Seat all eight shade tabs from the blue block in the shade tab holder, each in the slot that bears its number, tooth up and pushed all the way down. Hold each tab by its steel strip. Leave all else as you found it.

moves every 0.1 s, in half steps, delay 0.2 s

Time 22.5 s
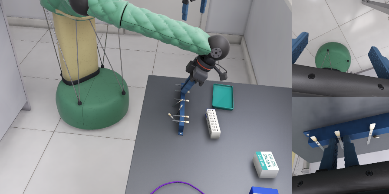C539 R544681484454589505489500401013e453607524 L558641566500600500428500431110e599599685

R494492502501500513500
R494496501501500506500
R496498502500500504500
hold
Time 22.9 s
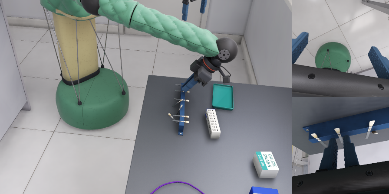C539 R544680484444583507489500401013e458608528 L558641566500600500427500431110e599599685

hold
hold
hold
hold
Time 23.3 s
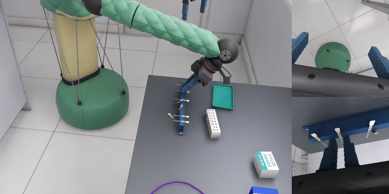C539 R544680484443582507489500401013e460609529 L558641566500600500428500431110e599599685

R496496502
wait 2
R496504500
R496510500501498497500
R494510502
R494506502500500500500
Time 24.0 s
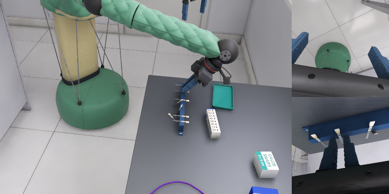C539 R544681484443582506489500401013e459609529 L558641566500600500428500431110e599599685

hold
R496500502
R496500502500500500494
hold
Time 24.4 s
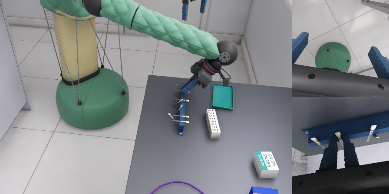C539 R544682484443582506489500401013e459610529 L558641566500600500428500431110e599599685

hold
hold
hold
hold
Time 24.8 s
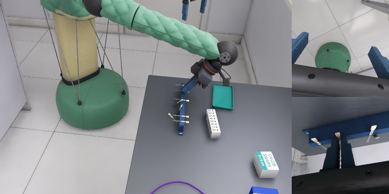C539 R544682484443582506489500401005e460610529 L558641566500600500428500431110e599599685

R494494501
R494488501499500498500
R495480498500500489500
R497476497501500478500
R499474492502500469500
R503476488502498464500
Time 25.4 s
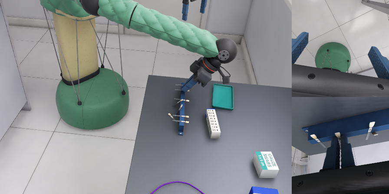C539 R544679484449586506490501401005e454606525 L558641566500600500427500431110e599599685

R507476482501498462500
R509476476500500461500
R513478470500500461500
R515480470500500461500
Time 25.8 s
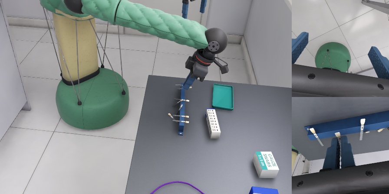C539 R546674480474596506491504400005e440603518 L558641566500600500428500431110e599599685

R518484466500498461500
R519484463500498461500
R521486463499498461500
R522488460499500461500
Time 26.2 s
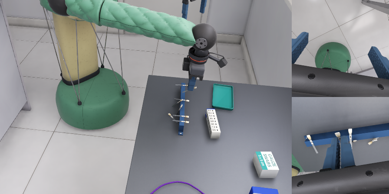C539 R550671473501600506494506400005e430604513 L558641566500600500428500431110e599599685

R524492459499500461500e491530493
R524494459499498461500e487538495
R525494463499498461500e491544495
R524496464499500461500
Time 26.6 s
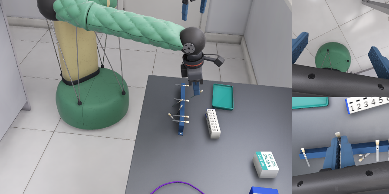C539 R555670464528596505497506400005e422608510 L558641566500600500428500431110e599599685

R527500467499500461500
R525500467496500460500
R525504472497500462500
R523504477497500462500
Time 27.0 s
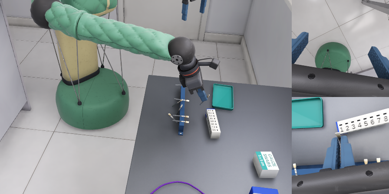C539 R560670456553585503498505400005e416616508 L558641566500600500428500431110e599599685

R523508482496498460500
R520508485497500462500
R516508491497500468500
R512506497497500473500
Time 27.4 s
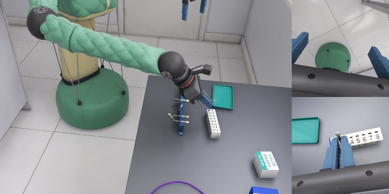C539 R565672451573568502500503400005e411627508 L558641566500600500428500431110e599599685

R505502502498500481500
R502500504
R502494504498500496500
hold
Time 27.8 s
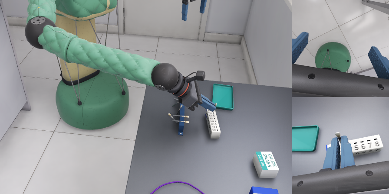C539 R567674450582557501500502400005e408634508 L558641566500600500428500431110e599599685

hold
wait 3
R502494506
R503494507
hold
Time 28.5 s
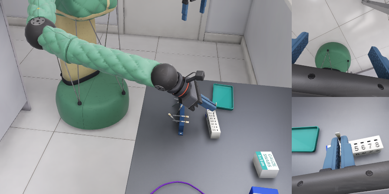C539 R567674450582557501500501400005e408634508 L558641566500600500428500431110e599599685

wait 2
R499498503
R500502500499500498500
R501504502
R499504503
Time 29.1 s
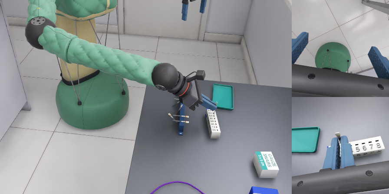C539 R567674450582557501500501400005e409635508 L558641566500600500428500431110e599599685

R500502504
R499502503
hold
hold
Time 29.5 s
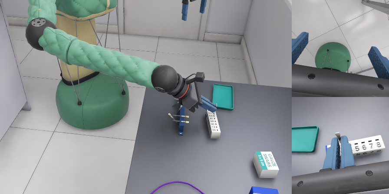C539 R567676450583556501501501400005e409636508 L558641566500600500428500431110e599599685

hold
R500498504
R500502504
R499506503
R499508503
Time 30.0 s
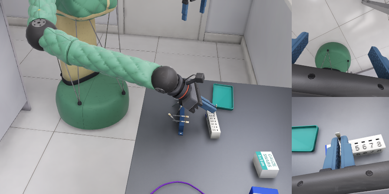C539 R567676450583556501500501400005e409636508 L558641566500600500428500431110e599599685

R499508503
R499506503
R499504503
R499504503500500500504
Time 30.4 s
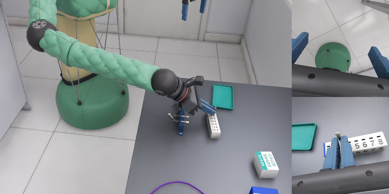C539 R567679450583556501500501400005e409638509 L558641566500600500428500431110e599599685

hold
hold
hold
hold
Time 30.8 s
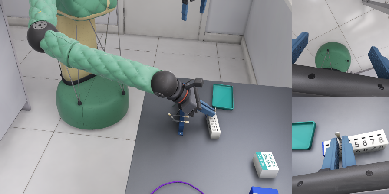C539 R567680450583556501501501400007e409638509 L558641566500600500428500431110e599599685

hold
R493494503
R485490504498502501506
R466474506497504508500
R448458511494504516500
R425456519492506523500
R407472527491506525500
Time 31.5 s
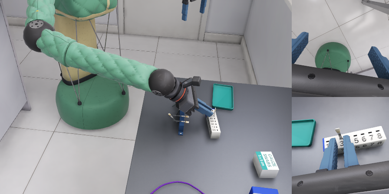C539 R562677451581559499499500400013e401632507 L558641566500600500428500431110e599599685

R395490530490508528500e434442489
R400512530491508530500e447452494
R428526525492506527500
R461534515492504523500
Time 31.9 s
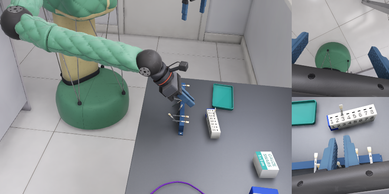C539 R543674456568572490494492400013e384618504 L558641566500600500428500431110e599599685

R486530508496504517500
R498514505498502510500 L502498504
L500496504
hold
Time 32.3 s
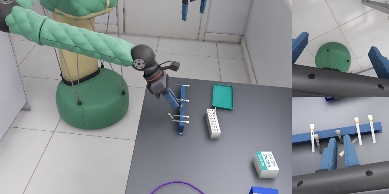C539 R536680458557581485492488401013e384616504 L558642566500600500427500431110e599599685

R499494503
hold
L501498502
hold
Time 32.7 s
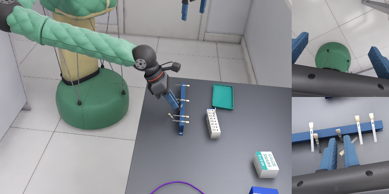C539 R535680458556581485492487401013e384616504 L558641566500600500428500431110e599598685

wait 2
R499496503
hold
R505504502500496500500
R509510501503492501500
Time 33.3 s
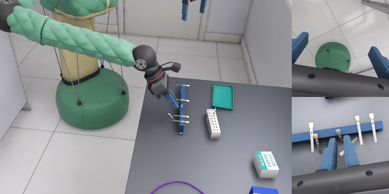C539 R536680458556581485492487401013e384616504 L558641566500600500428500431110e599598685

R509510501
R507504501
R503502503
R503500503
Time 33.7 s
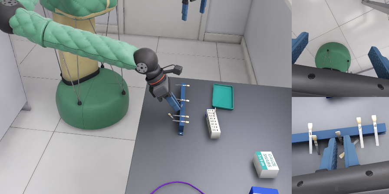C539 R537683458557582488496489401013e386618504 L558641566500600500428500431110e599599685

hold
hold
R499498503500500500493
hold
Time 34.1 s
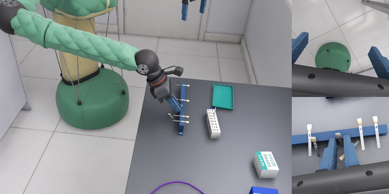C539 R538683458557582488496488401013e387618504 L558641566500600500428500431110e599598685

hold
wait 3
R497492503
R493486505
R487476506
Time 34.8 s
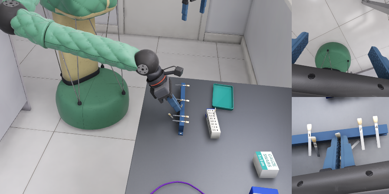C539 R538683458557582488496489401005e387618504 L558641566500600500428500431110e599599685

R487468506
R503452503501498491500
R530442498503496481500
R562450493505496476500
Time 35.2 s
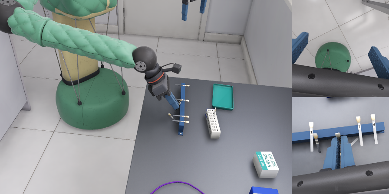C539 R536679459557581488496489401005e384616504 L558641566500600500428500431110e599598685

R592464491504494474500
R603484492504494474500
R603498492503496472500 L502498504
R585512494504498474500 L500496504
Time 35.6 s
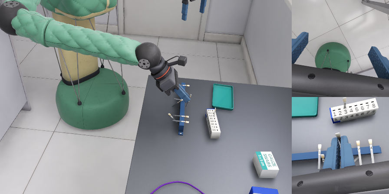C539 R550670456570571493498492400005e395622505 L558641566500600500428500431110e599599685

R562516497502498480500
R535512500501498487500
R517506504501498491500 L497496503
hold
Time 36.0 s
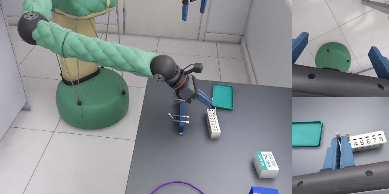C539 R566673454581559497499495400005e405632507 L558641566500600500427500431110e599598685

R501496502
hold
R502496504
L501498502
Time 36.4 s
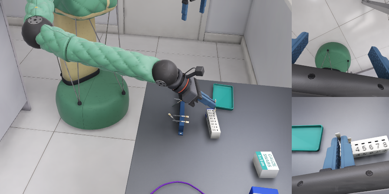C539 R568674454582557497500496400005e406633508 L558641566500600500428500431110e599598685

R499498503
R499500503
R499502503
R500502504
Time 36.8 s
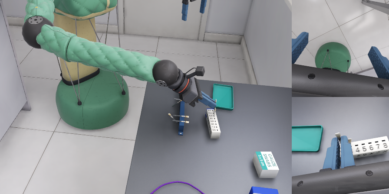C539 R568674454582557497500495400005e406633508 L558641566500600500428500431110e599599685

R499502503
R499502503
hold
hold
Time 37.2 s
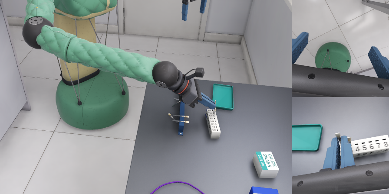C539 R568676454582557497500495400005e406634508 L558641566500600500428500431110e599599685

R500500504498500496500e516510506
R498504505498500494500e511516506
R497508503e518524507
R499506503502500499500
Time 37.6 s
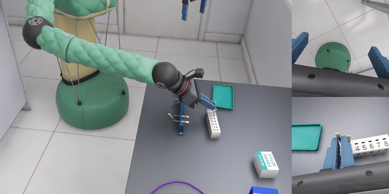C539 R568676454583555497500495400005e405634508 L558641566500600500428500431110e599599685

R501508502504500500500
R501510502505500502500
R501506502503500503500
R501502502503500503504
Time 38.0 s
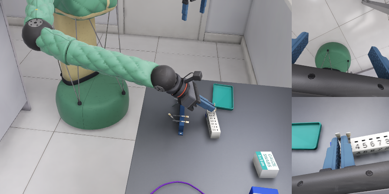C539 R567679454584555498500497400005e406637508 L558641566500600500428500431110e599599685

R500498504
hold
hold
hold
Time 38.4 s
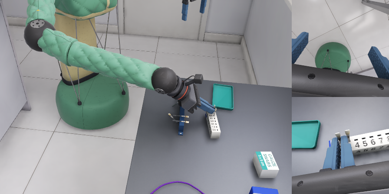C539 R567680454583556499500499400007e407637508 L558641566500600500428500431110e599599685

hold
hold
R493494503
R486492504499500503506
R483488505500502511500
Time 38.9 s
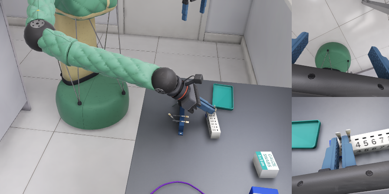C539 R567680454583556499500499400007e406637508 L558641566500600500428500431110e599599685

R483482507502502521500
R478476510504502529500
R473474514504502535500
R469470518506504539500
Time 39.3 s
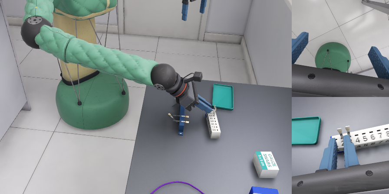C539 R564678455577564499499500400013e406629507 L558641566500600500428500431110e599599685

R466470521506504539500
R465470526504504540500
R464472528504504540500
R465472530504506540500
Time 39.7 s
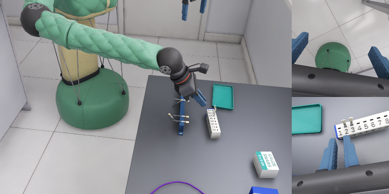C539 R557673458557582501496504400013e409616507 L558641566500600500428500431110e599599685

R464474528503506538500
R467476529503504538500
R469478529502504540500
R472484527502504540500
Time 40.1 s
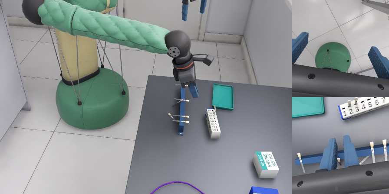C539 R550669464534594501490505401013e413606508 L558641566500600500428500431110e599599685

R475488524501506539500e572476526
R481492521501506539500
R484496518501506537500
R490502513500504530500
